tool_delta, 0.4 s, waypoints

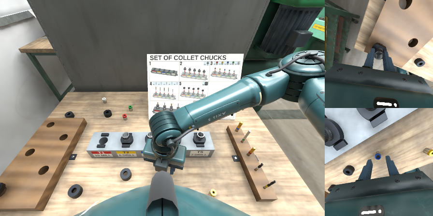R 8 449 184, 1 100 0, 97 -1 -25, 39. L -486 420 119, 0 100 -1, 97 1 26, 24. Base. Head 0 44. Camera 508, 0 69 72, 100 0 0

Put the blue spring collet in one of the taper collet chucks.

R500500505500500500500 L500500499500500500489 B500500500
